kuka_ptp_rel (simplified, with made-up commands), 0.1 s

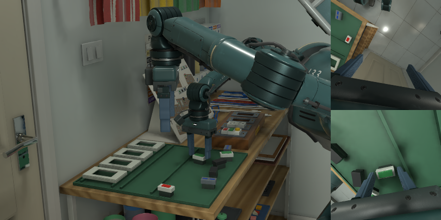R joints 103 60 -120 114 -91 70 -4, 404 -277 862, -1 1 -100, 83 -56 -1, 56. L joints 116 42 -92 92 -70 104 -128, 462 207 1122, 0 0 -100, 0 100 0, 110. Torso joints 368. Base. Camera 373 1166 1396, 9 -96 -26, -100 -9 -3

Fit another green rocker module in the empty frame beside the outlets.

; hold
